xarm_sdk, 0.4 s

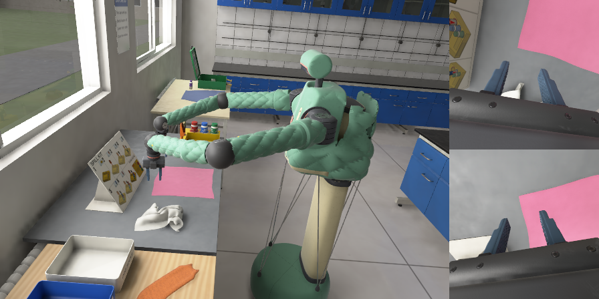R 917 -142 93, 0 0 -100, -100 -5 0, 50. L 886 184 114, -1 0 -100, -99 -16 1, 50. Base. Camera 545 1640 978, -1 -91 -42, -100 -2 8
right.set_servo_cartesian([916.7, -142.0, 93.5, 179.9, -0.1, -87.1])
right.set_gripper_position(386)
left.set_servo_cartesian([886.4, 183.8, 114.1, 179.7, 0.0, -80.9])
left.set_gripper_position(384)
base.move(0.0, 0.0, 0.0)

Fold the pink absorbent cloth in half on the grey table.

right.set_servo_cartesian([916.3, -142.4, 95.8, 180.0, -0.2, -87.1])
left.set_servo_cartesian([899.9, 166.9, 96.6, 180.3, 0.0, -86.8])
base.move(0.1, 0.0, 0.0)
